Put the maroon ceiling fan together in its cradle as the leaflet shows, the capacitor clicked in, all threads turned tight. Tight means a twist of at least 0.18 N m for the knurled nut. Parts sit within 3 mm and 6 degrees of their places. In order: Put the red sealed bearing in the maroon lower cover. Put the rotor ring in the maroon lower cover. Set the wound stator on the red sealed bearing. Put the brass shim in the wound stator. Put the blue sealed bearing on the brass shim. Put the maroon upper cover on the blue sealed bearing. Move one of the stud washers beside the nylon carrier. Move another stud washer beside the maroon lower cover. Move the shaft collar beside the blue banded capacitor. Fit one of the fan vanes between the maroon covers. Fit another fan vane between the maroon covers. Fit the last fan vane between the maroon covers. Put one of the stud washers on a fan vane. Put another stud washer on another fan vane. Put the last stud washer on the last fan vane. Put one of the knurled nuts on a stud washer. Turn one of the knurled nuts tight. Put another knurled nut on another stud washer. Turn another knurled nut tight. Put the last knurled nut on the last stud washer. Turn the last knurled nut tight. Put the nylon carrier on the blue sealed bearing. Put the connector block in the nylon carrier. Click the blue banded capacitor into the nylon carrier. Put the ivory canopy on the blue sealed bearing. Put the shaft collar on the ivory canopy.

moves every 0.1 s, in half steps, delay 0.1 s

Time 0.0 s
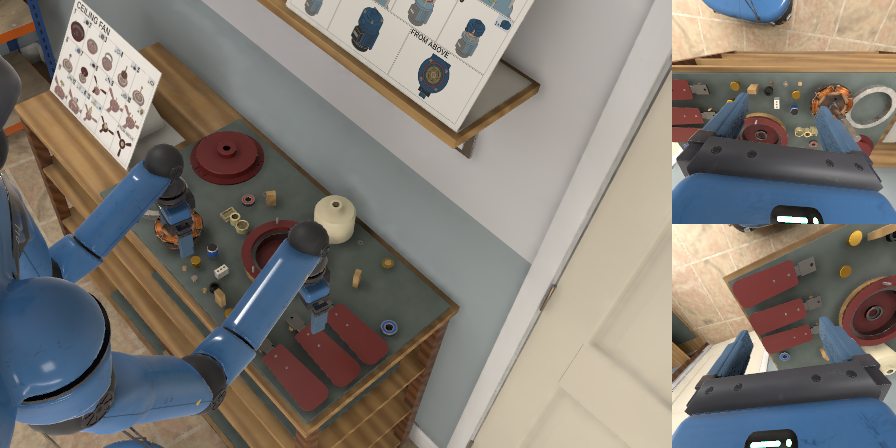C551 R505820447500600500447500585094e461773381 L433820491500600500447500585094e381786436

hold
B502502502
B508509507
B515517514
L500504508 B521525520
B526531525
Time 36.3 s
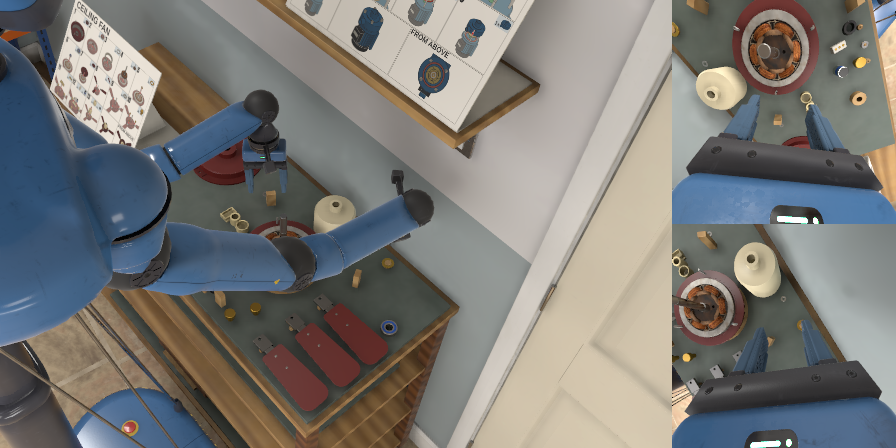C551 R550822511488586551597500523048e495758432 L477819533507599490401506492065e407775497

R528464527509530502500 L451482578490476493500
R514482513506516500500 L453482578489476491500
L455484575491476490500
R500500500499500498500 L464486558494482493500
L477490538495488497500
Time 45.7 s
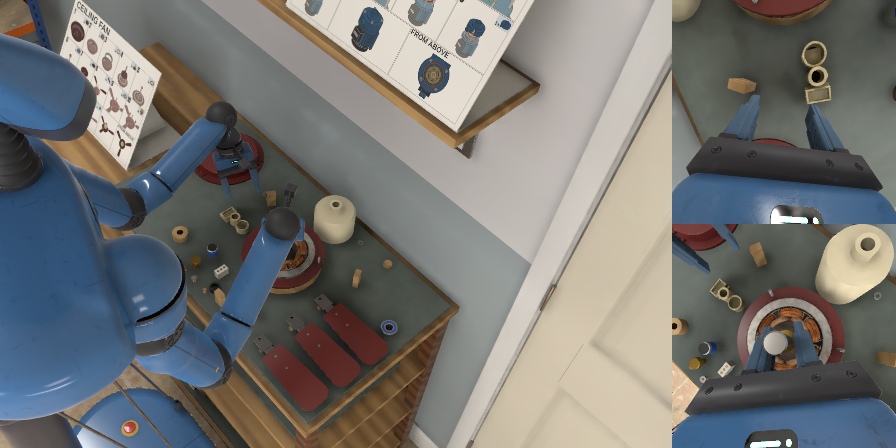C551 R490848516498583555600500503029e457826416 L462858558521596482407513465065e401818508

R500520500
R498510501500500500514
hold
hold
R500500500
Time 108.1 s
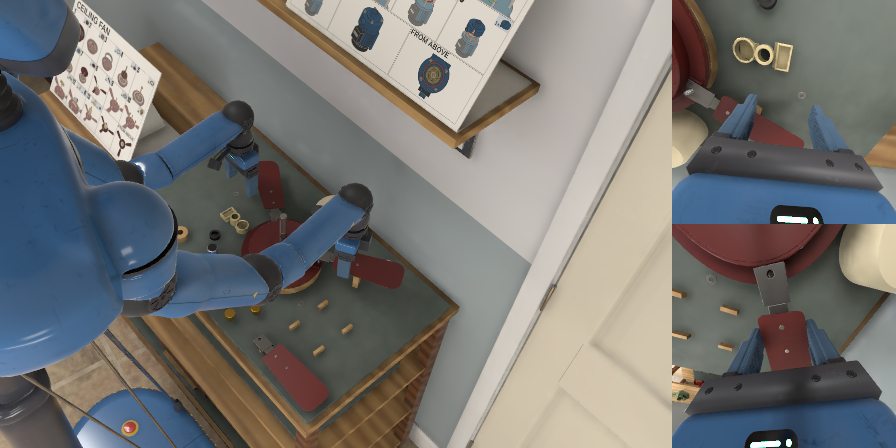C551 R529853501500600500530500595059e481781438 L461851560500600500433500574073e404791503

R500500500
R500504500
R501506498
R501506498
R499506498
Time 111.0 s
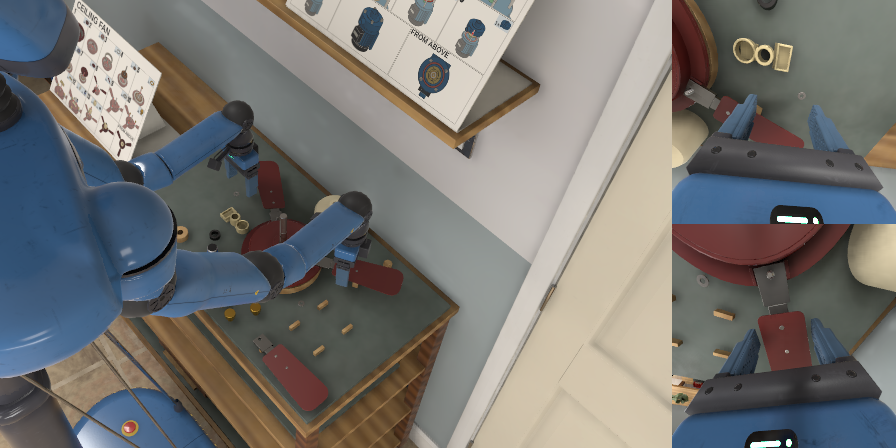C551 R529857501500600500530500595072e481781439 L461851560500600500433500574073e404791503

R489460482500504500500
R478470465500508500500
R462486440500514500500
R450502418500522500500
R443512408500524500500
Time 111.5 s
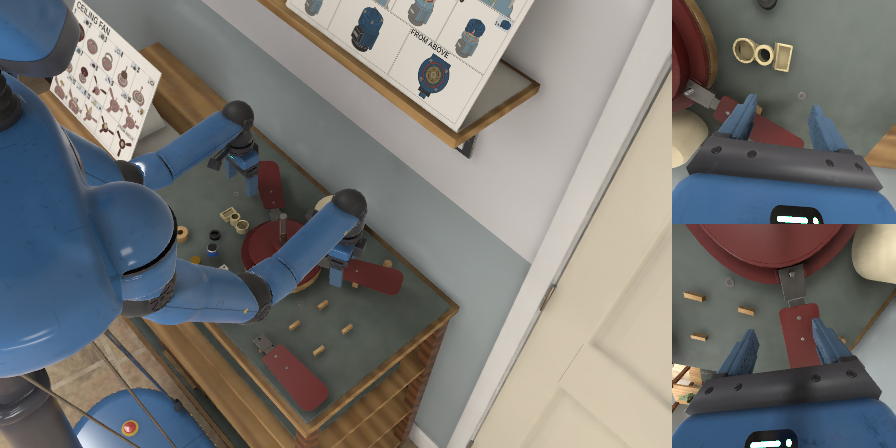C551 R521851488501600501541499591078e471792425 L461851560500600500433501574073e404791503

R441516407498524501500
R441518407498524501500
R443520406500524500500
R443520406500524500500
R443520408498524501500
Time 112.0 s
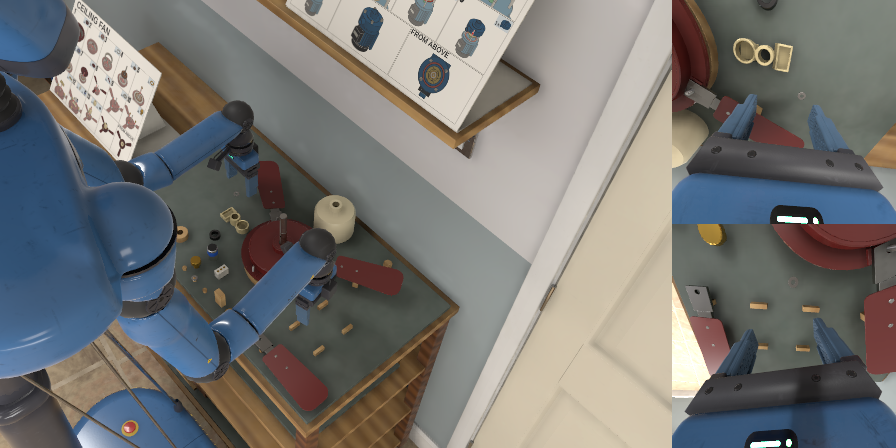C551 R507855466501600501558499581078e453803402 L461851560500600500433500574073e404791503

R443522408499522502500
R444520412499522502500
R456516431500518500500
R471514454500512500500
R485508477
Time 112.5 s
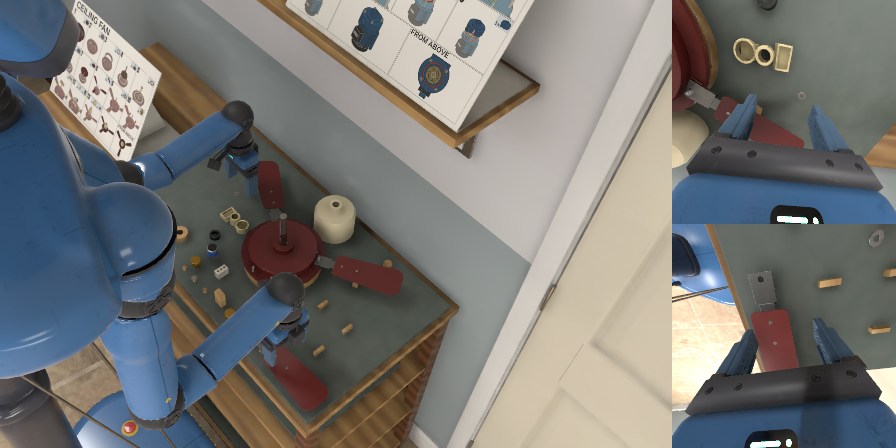C551 R493860443500600501573499568078e437803384 L461851559500600500433500574073e404791503

hold
hold
hold
R500500500
R500506500
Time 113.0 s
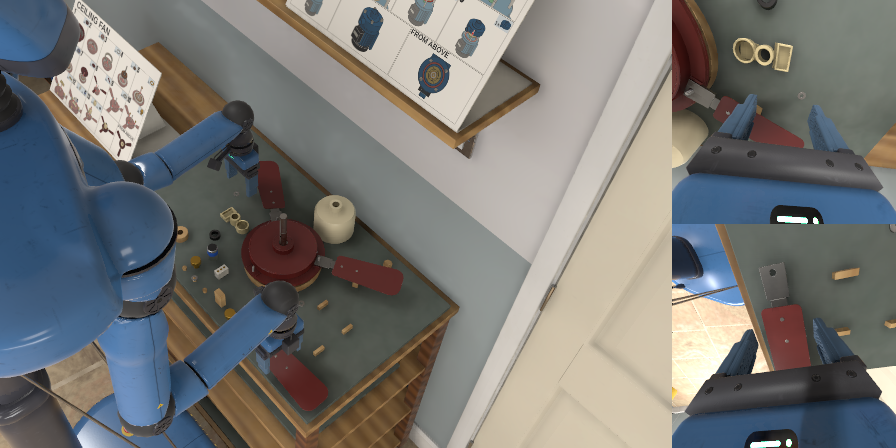C551 R492861442500600500574500568078e437803384 L461851560500600500433500574073e404791503

R500518500
R500524500
R500522500
R500518500
R500512500499500498500
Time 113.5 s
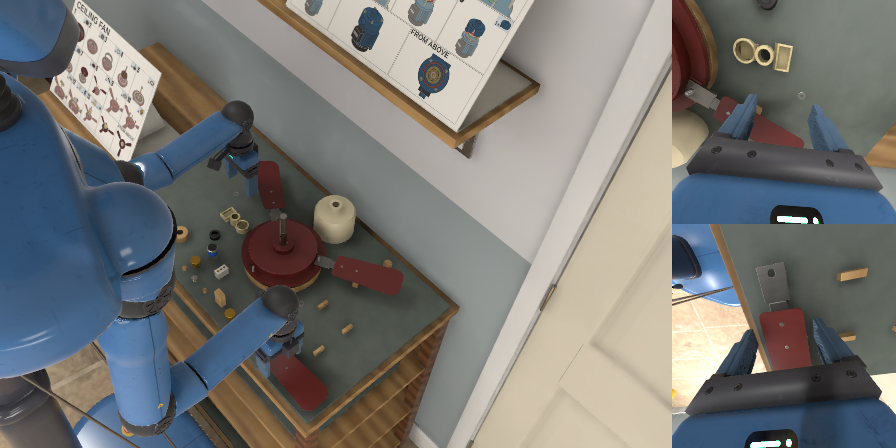C551 R492866442500600500574500568078e437803384 L461851560500600500433500574073e404791503

R500506500
hold
hold
R500498500500500500460
R500500500500500500460
R500500500500500500460
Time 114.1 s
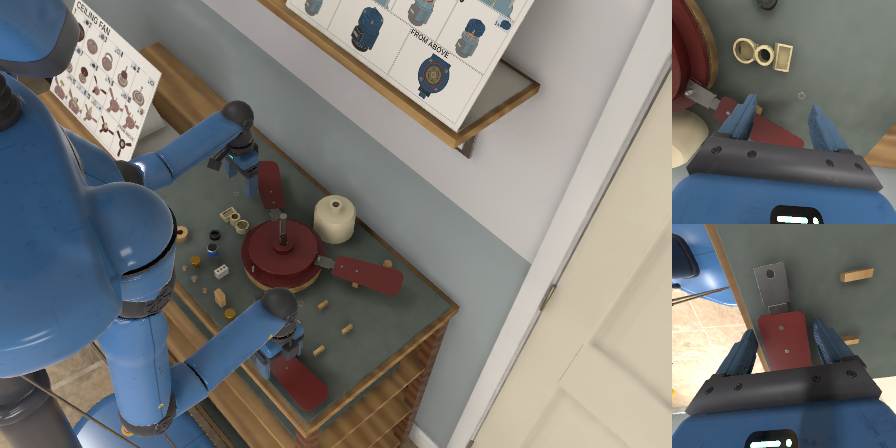C551 R492867442501600500574500568078e437803384 L461851560500600500433500574073e404791503

hold
R500498500500500500460
R500498500500500500460
R500500500500500500490
R500500500500500500490
R500498500500500500490
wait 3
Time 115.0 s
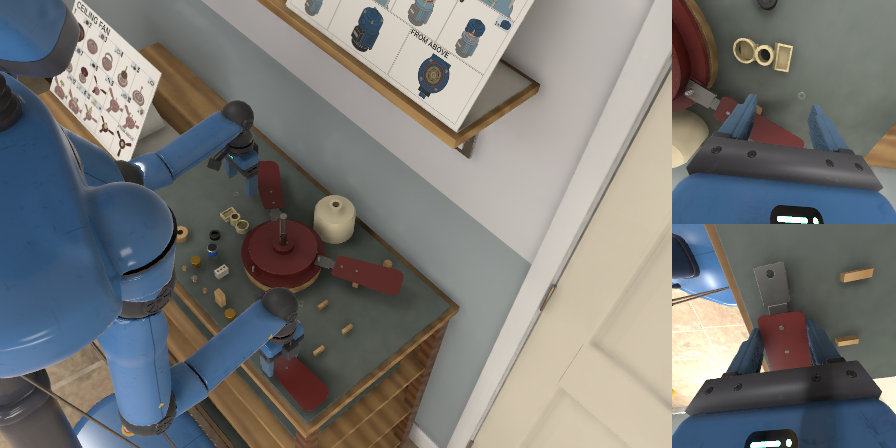C551 R492867442501600500574500568059e437803384 L461851560500600500433500574073e404791503

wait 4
R499498498
hold
hold
R499486502500494500500
R495472505500484500500
R491470511500464500500
R486476516500444500500
R484480523500432500500
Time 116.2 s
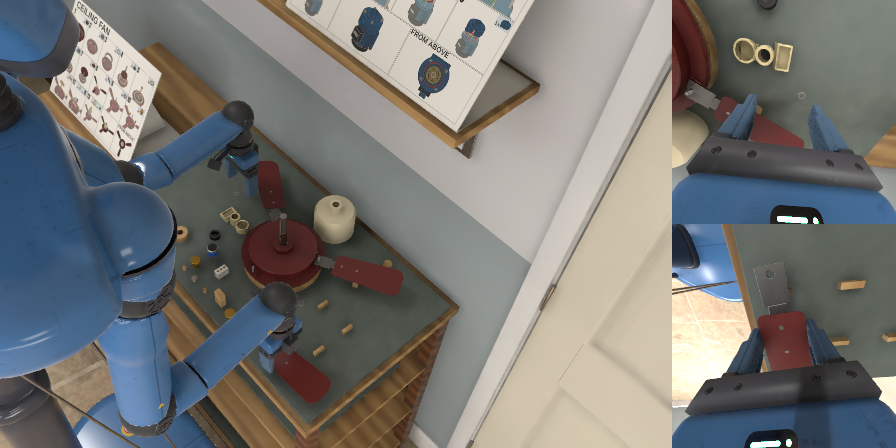C551 R491862444501600500558499581059e438803384 L461851560500600500433500574073e404791503

R482480524498428501500
R482480524500426500500
R482482524501426502500
R482482524501426502500
R482480524500426500500
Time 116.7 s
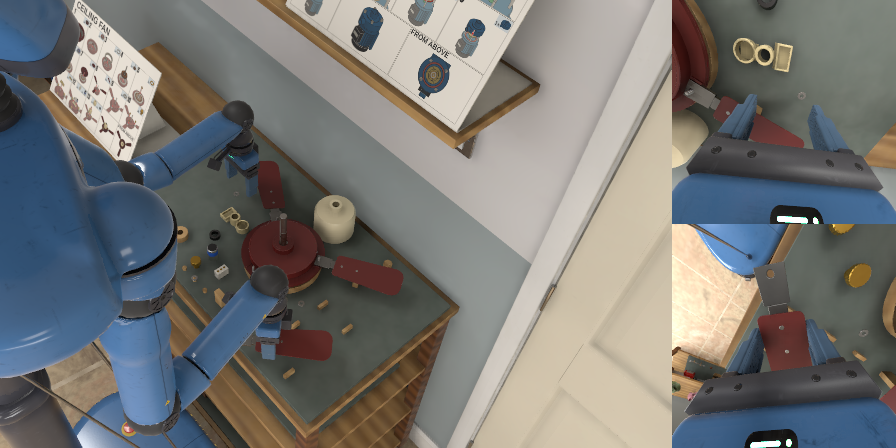C551 R486857450500600500492500600059e440803385 L461851560500600500433500574073e404791503

R482480524500426500500
R482482526500426500500
R482482524500426500500
R484482523500426500500
R484486523500426500500
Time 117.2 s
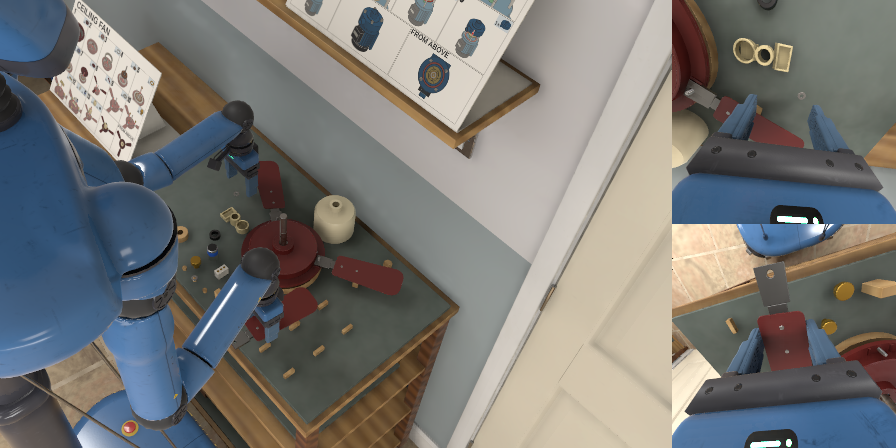C551 R481851458500600500423500564059e442804388 L461851560500600500433500574073e404791503

R482492524500426500500
R482496524500426500500
R482498524500426500500
R482498524500426500500
R482498524500426500500
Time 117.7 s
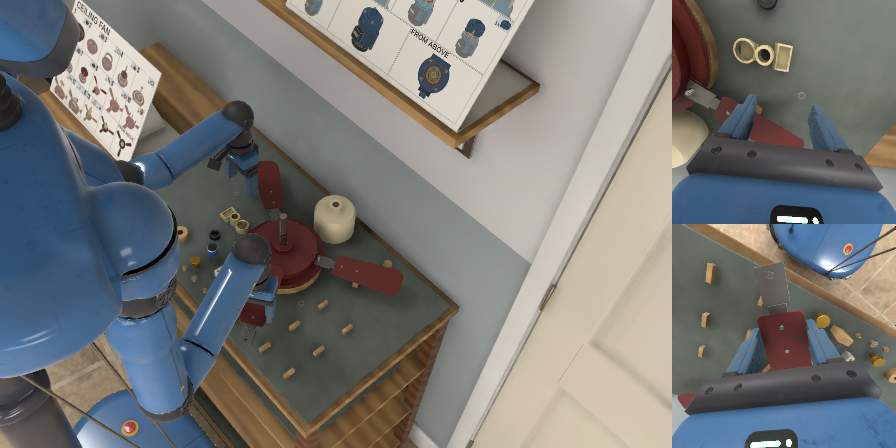C551 R476850464500600500400500506059e444804392 L461851560500600500433500574073e404791503

R481500522501426502500
R482500524501426502500
R482498524500426500500
R482498524500426500500
R482498524502426499500
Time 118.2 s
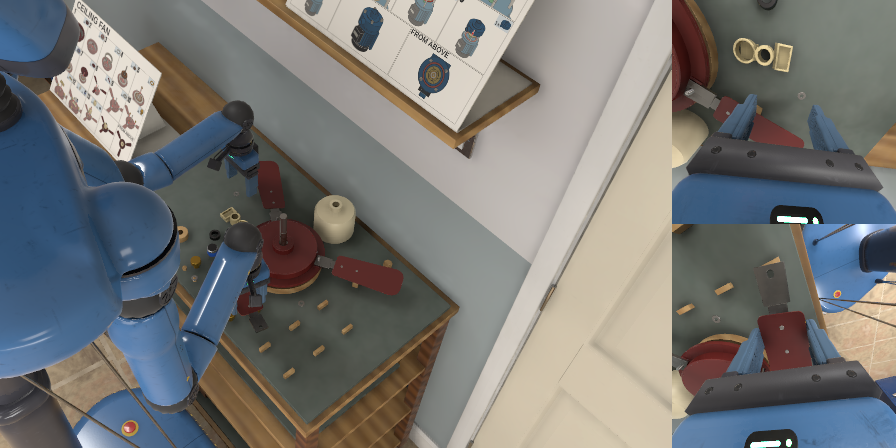C551 R471850470500600499421500439059e446803396 L461851560500600500433500574073e404791503

R482498524502426499500
R481500522500426500500
R484500523500426500500
R482498526500426500500
R482498524500426500500
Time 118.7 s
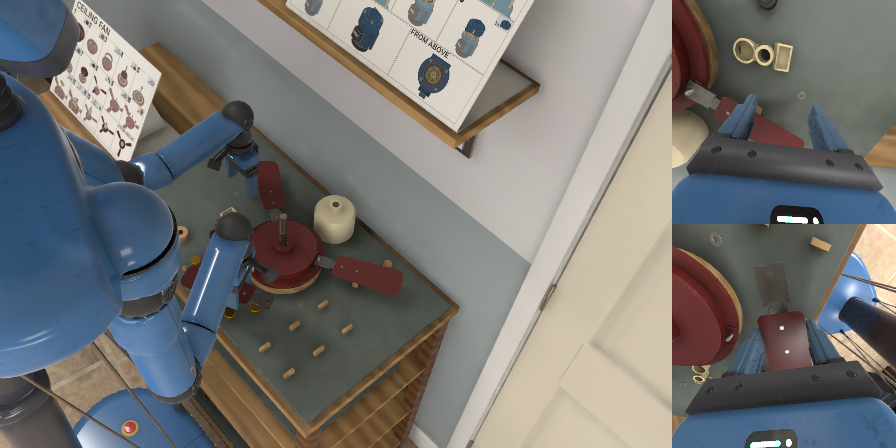C551 R466851477500600500481500402059e447803401 L461851560500600500433500574073e404791503

R482498524501426502500
R482498524501426502500
R481500522502428499500
R483502521502432499500
R488508516500448500500
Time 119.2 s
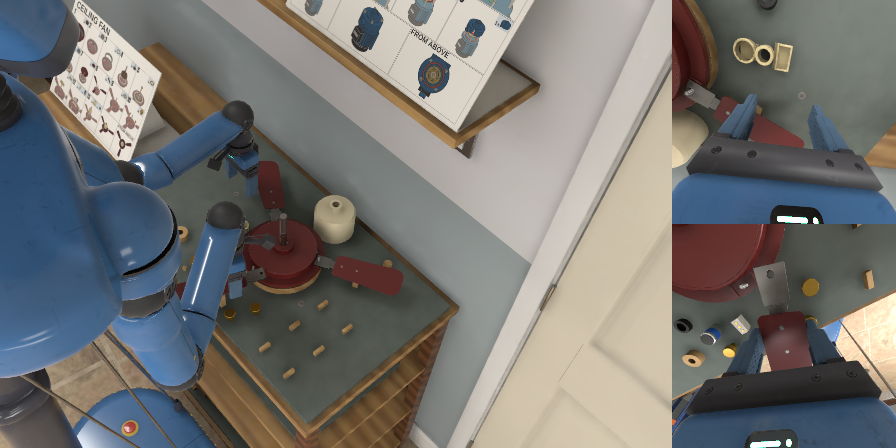C551 R461851484500600500549500413059e447802406 L461851560500600500433500574073e404791503

R493514510500466500500
R497510505500484500500
hold
hold
R500502500500500500500
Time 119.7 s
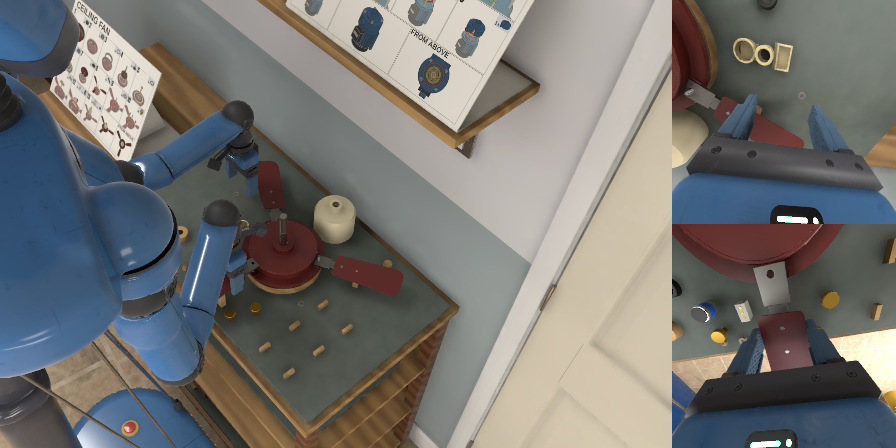C551 R460853486500600500567500426059e447802407 L461851560500600500433500574073e404791503

R500506500
R500506500
R500506500
R500508500
R499510498
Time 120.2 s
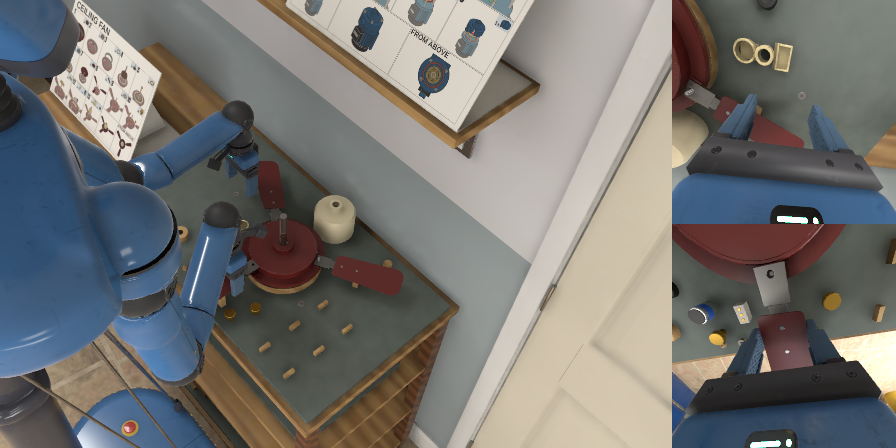C551 R460855486500600500567500426059e447802407 L461851560500600500433500574073e404791503

R499510498
R500508500
hold
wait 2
R500500500
R499502498
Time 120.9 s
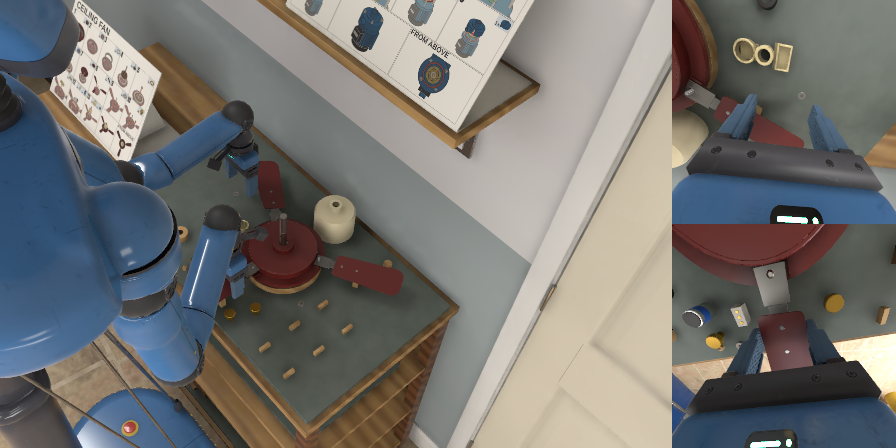C551 R460857486500600500567500426059e447802407 L461851560500600500433500574073e404791503

R499504498
R500506500
R500506500
R500504500500500500513
hold
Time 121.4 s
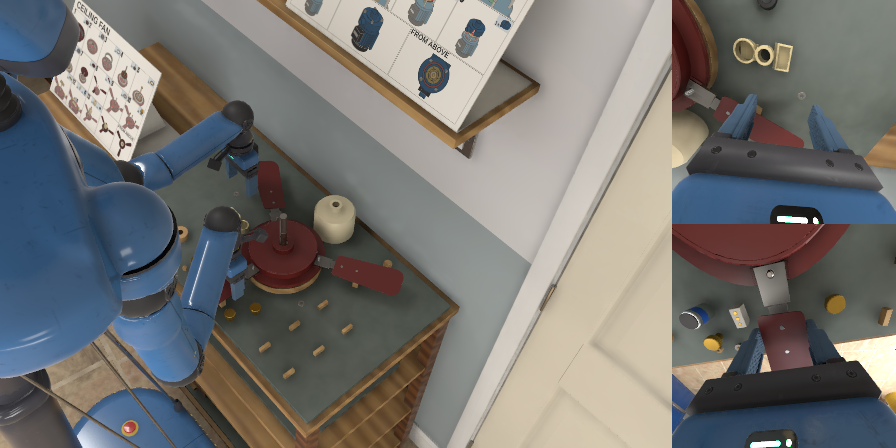C551 R460859486500600500567500426059e447802407 L461851560500600500433500574073e404791503

hold
hold
hold
hold
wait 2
R500482500
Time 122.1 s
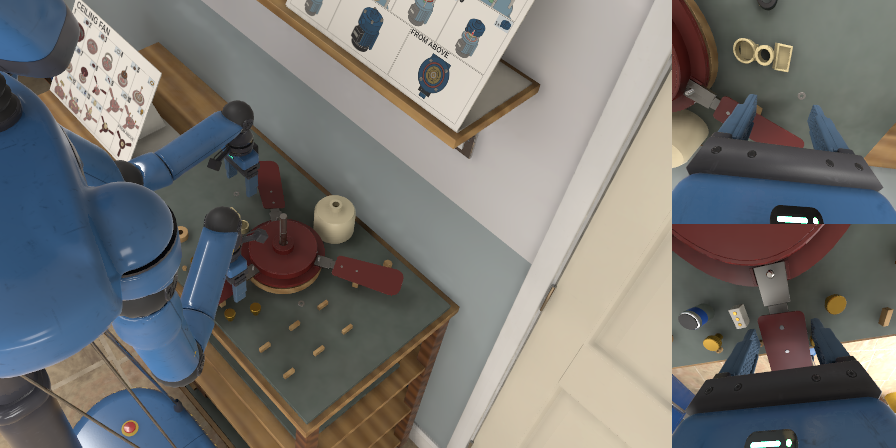C551 R460859486500600500567500426072e447802407 L461851560500600500433500574073e404791503

R504464499500502500460
R520460498500514500460
R541468497500528500460
R569480495500548500500
R593492493500564500470
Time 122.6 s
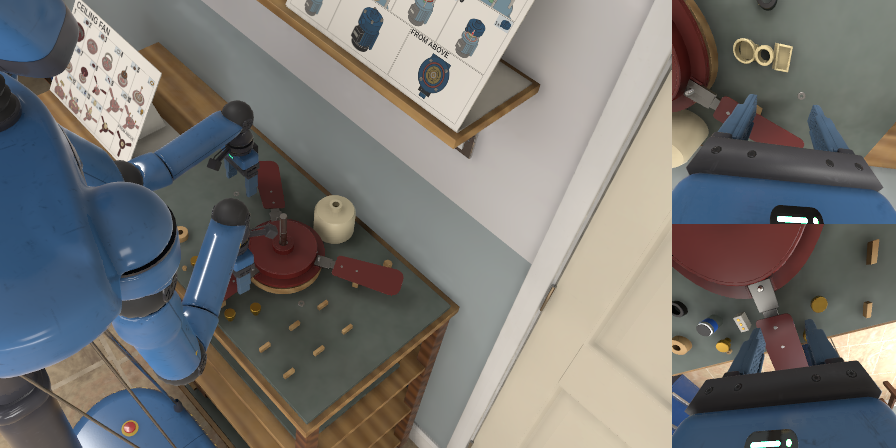C551 R469850485500600500549500413043e449802408 L461851560500600500433500574073e404791503

R606498491500570500500
R606502493500572500500
R604512494498570499500
R598524493498566499500
R575536494499552498500
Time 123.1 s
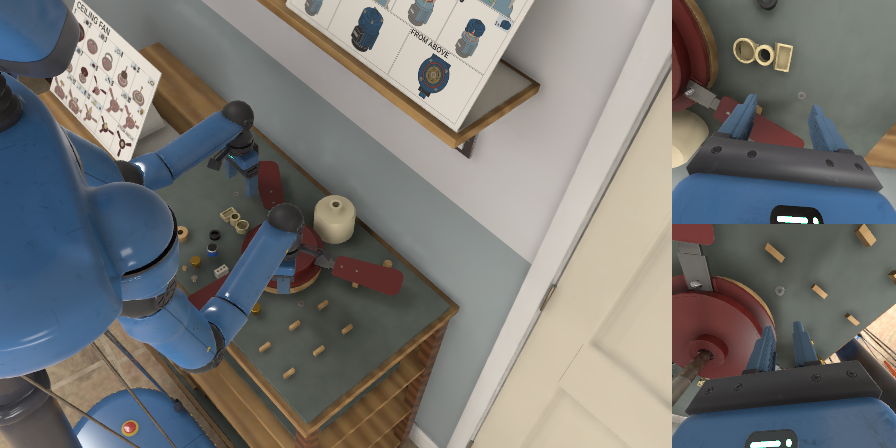C551 R498853483499600499485499401027e458799415 L461851560500600500433500574073e404791503

R551544496501536498500
R527546499501518498500
R508542498
R500524500500500500500
R498508501
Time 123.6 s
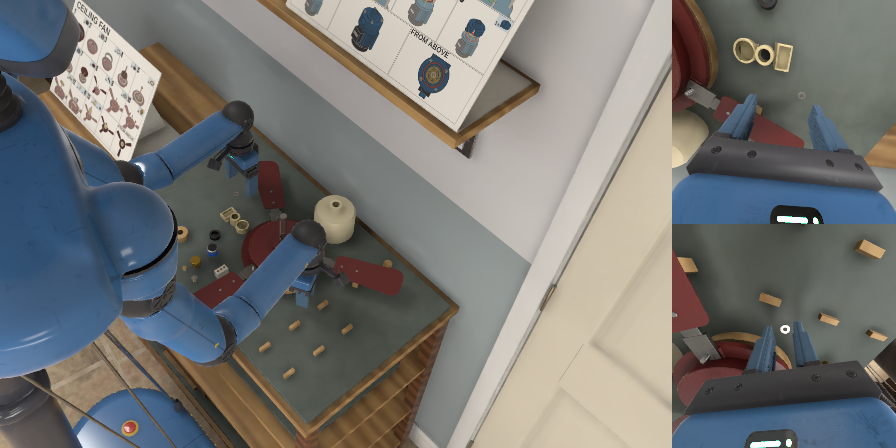C551 R505864482500600500469499405027e461798416 L461851560500600500433500574073e404791503

hold
hold
R500510500
R499520498
R499522498
R500520500
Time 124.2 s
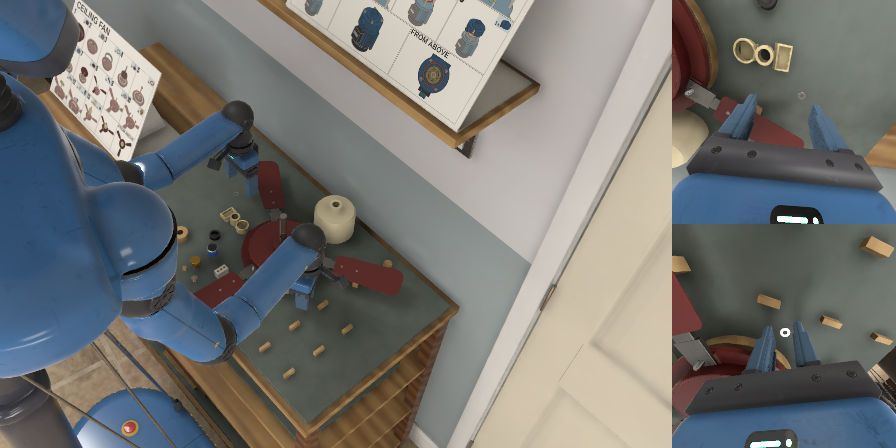C551 R505867482500600500469500405027e461798416 L461851560500600500433500574073e404791503

R500514500
R500508500
R500504500
R500502500499500498495
hold
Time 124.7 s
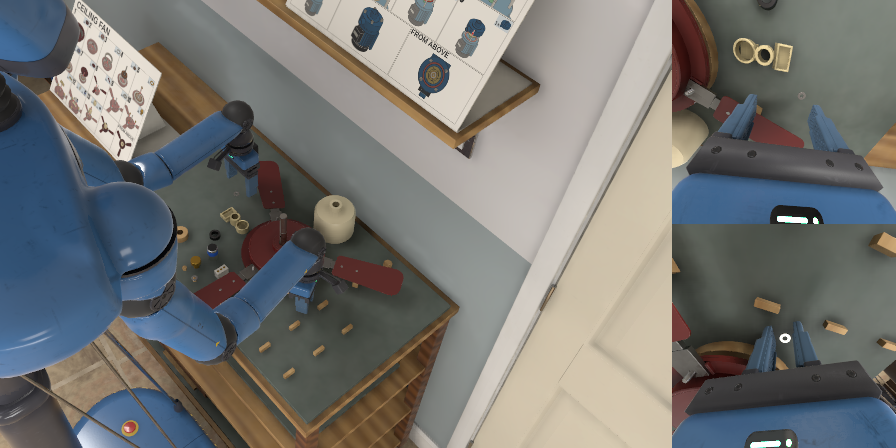C551 R505869482500600500469500405027e461798417 L461851559500600500433500574073e404791503

hold
hold
R499502498500500500495
hold
R499502498500500500495
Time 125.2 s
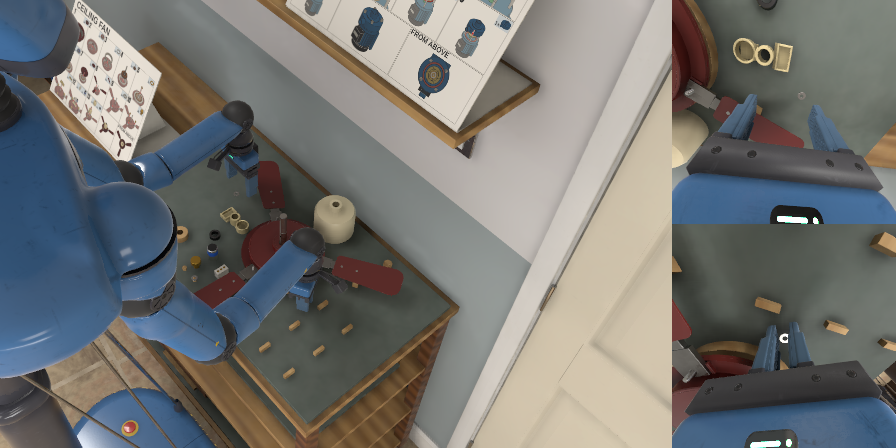C551 R505869483500600500469500405017e461798417 L461851560500600500433500574073e404791503

hold
hold
hold
R500486500500500500495
R501468502
R505446511
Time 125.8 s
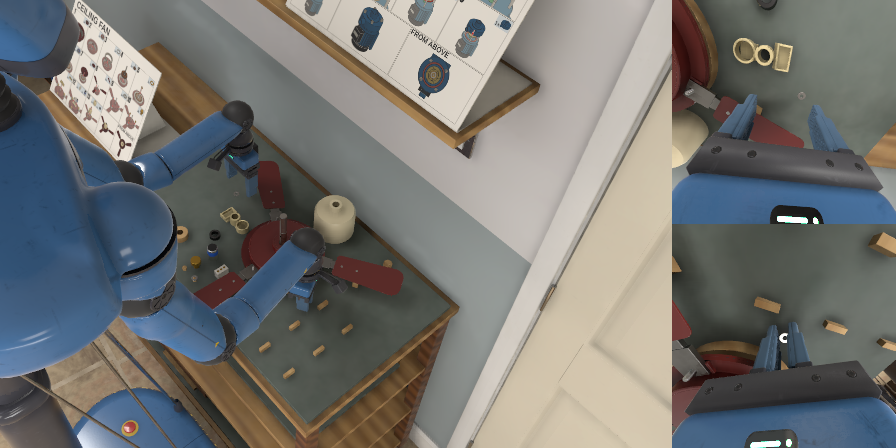C551 R505867483501600500469500405015e461799416 L461851560500600500433500574073e404791503

R509432524
R517434545
R524446562
R531464572
R532478576
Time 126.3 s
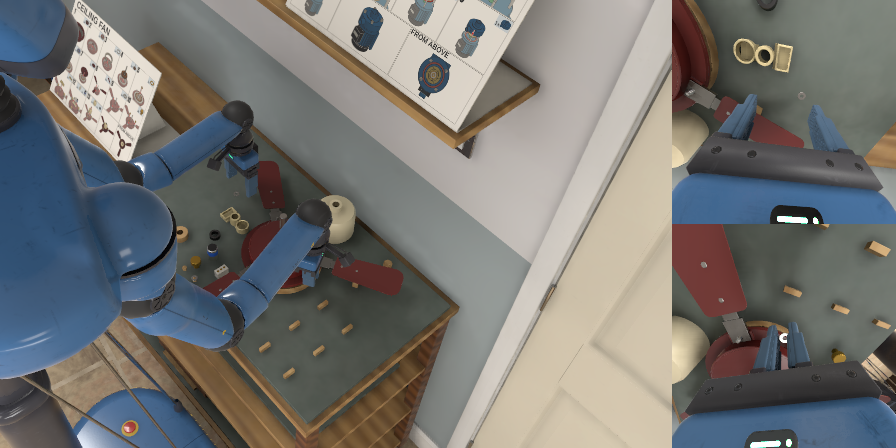C551 R509851494500600500469500405015e468792428 L461851559500600500433500574073e404791503

R524488562501500502500
R515492539
R507496517
hold
hold
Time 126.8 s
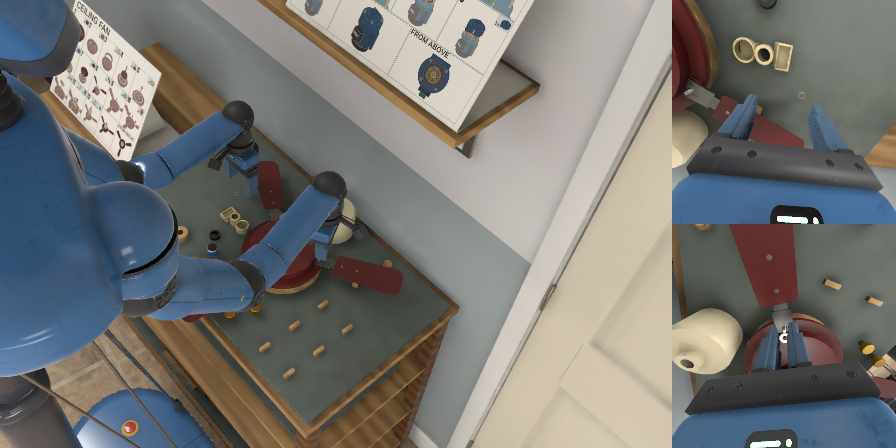C551 R514849506499600500469499405015e473785438 L461851560500600500433500574073e404791503

R500500500
hold
hold
R500510500
R500520500
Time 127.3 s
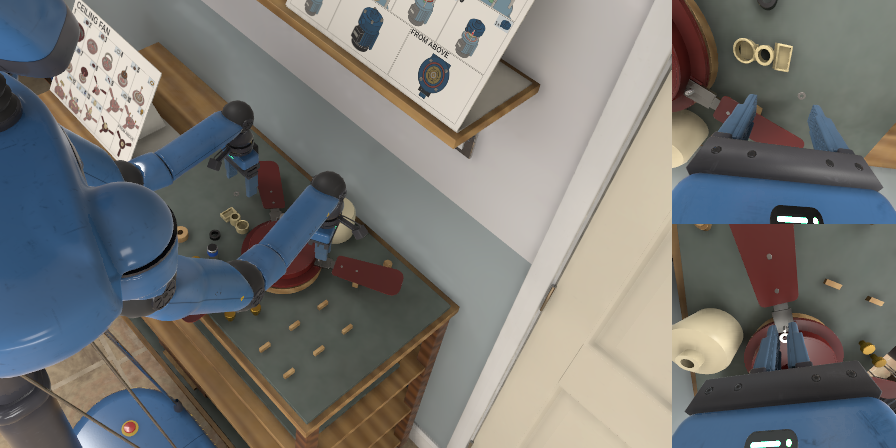C551 R514850506500600500469500405015e473785438 L461851560500600500433500574073e404791503

R500518500
R500512500
R500510500
R500508500
R500508500
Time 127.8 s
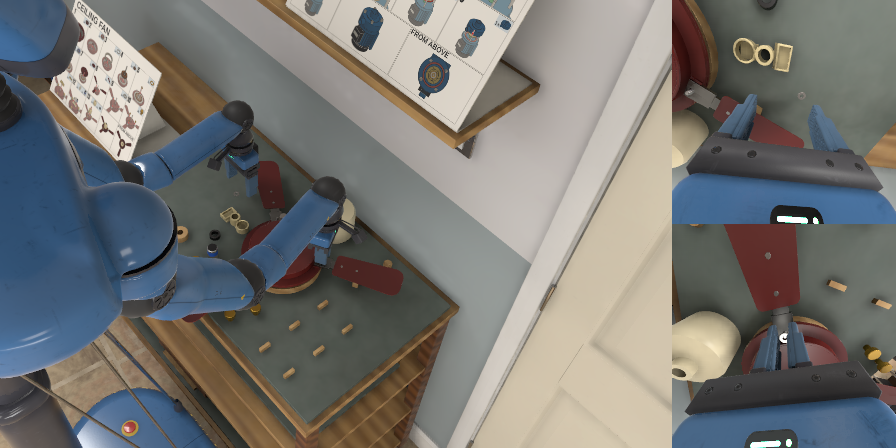C551 R514854506499600500469500405015e473785438 L461851560500600500433500574073e404791503

R500510500
R500510500
R500508500
hold
hold
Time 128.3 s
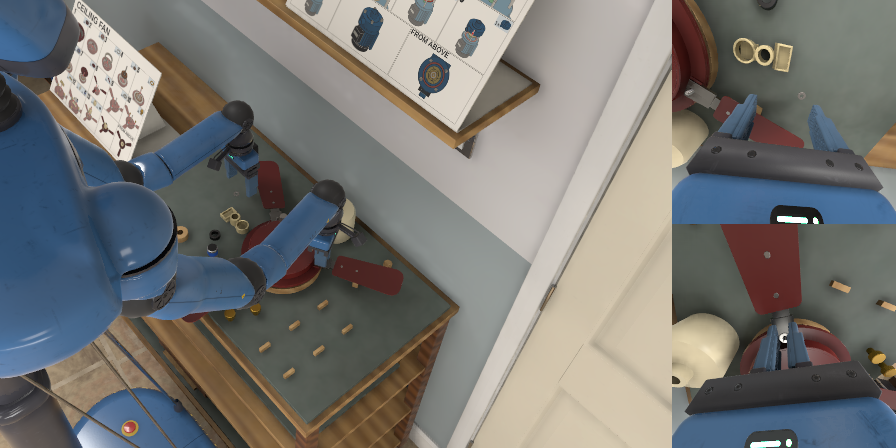C551 R514856506499600500469500405015e473784439 L461851560500600500433500574073e404791503

hold
R499500498500500500513
hold
hold
R500500500
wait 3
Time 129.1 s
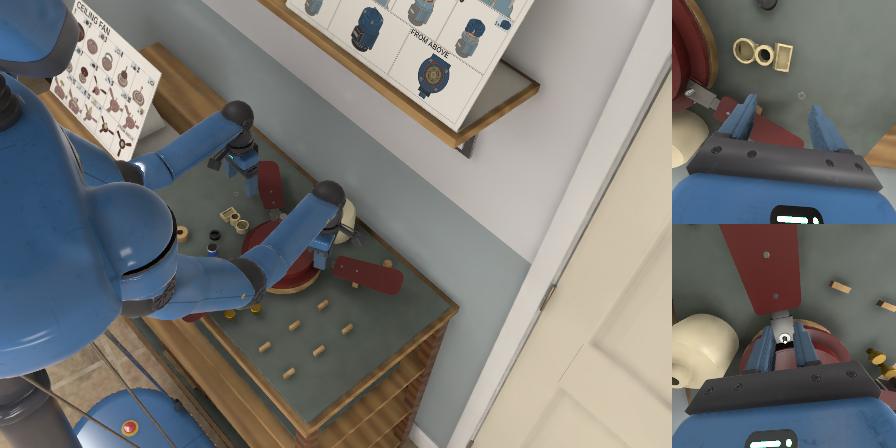C551 R514857506500600500469500405028e473785439 L461851560500600500433500574073e404791503

hold
R499484498500502500500 L493510506500514500500
R500468492 L485524514500532500462
R503468474500506500500 L476540525500550500500
R503480451500510500500 L469548531502562499500
R504496424500516500500 L472542527502554499500
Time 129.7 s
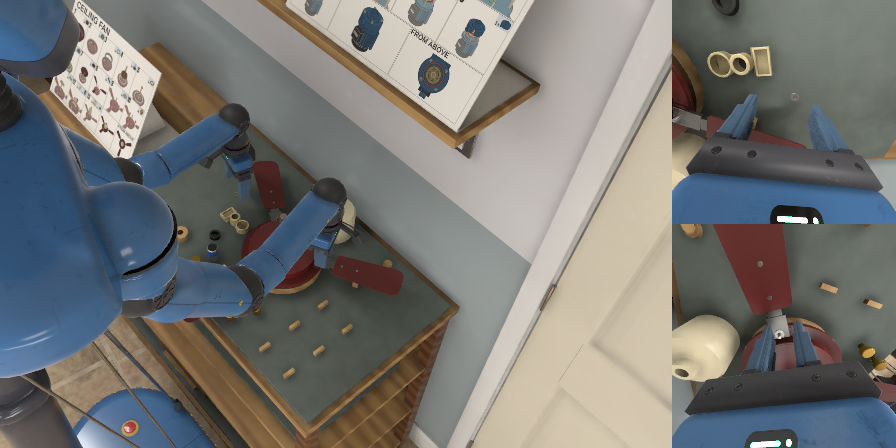C551 R515851500500600500464500407028e471789433 L456859565500600499463501593065e403791506

R507508405500520500500 L482528517502538499500
R506512396498522501500 L492514508502520499500
R507512398498522501500
R505510420500518500500
R502506448500512500500 L499500498500500500500
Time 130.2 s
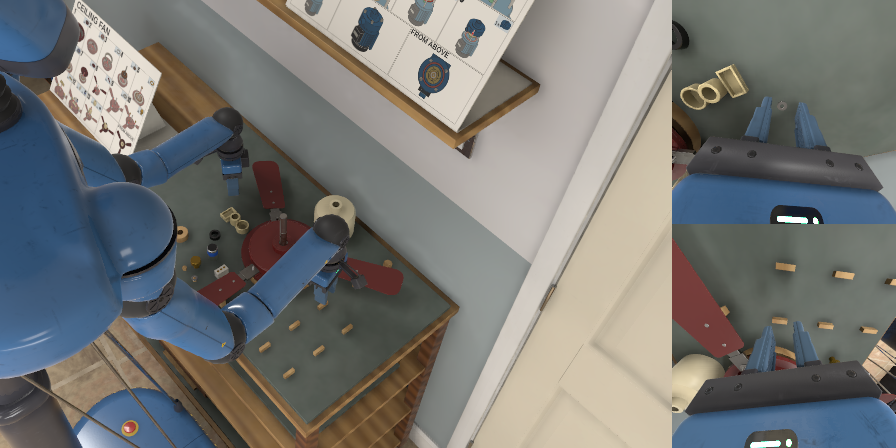C551 R516853475500600500447500415028e464798414 L454863567500600500480500598035e403790507

R501504475
R500502494498502499500
hold
hold
L500510500
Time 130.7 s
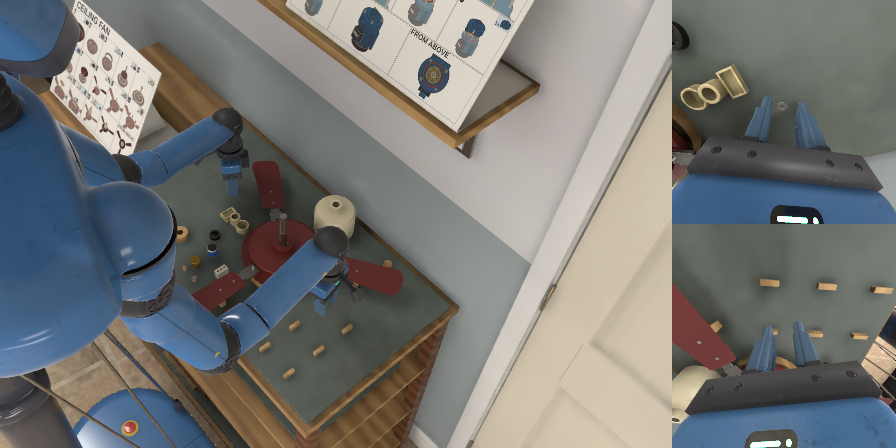C551 R516854472500600500445500417028e463799412 L454864567500600500481500598035e403791507

L499520498
L499522498
L500520500
L501514502
L500508500
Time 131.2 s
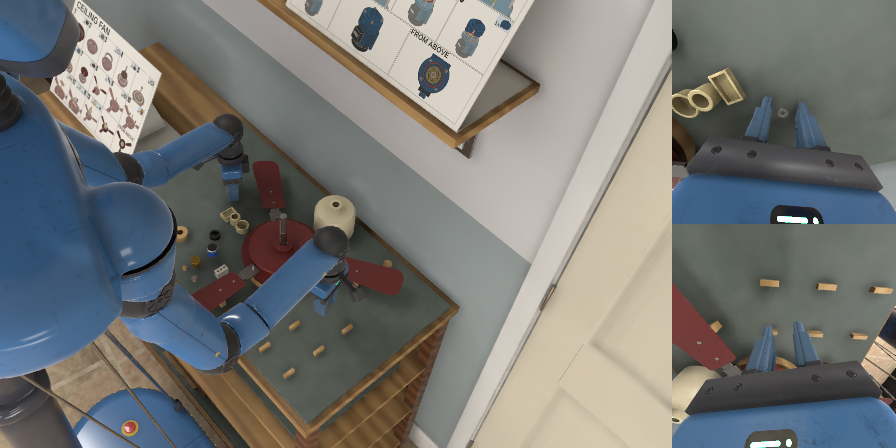C551 R516854472500600499445500417028e463799412 L454869567500600500481500598035e404790508

hold
hold
L500500500
L500500500501500502495
hold
L500500500500500500500
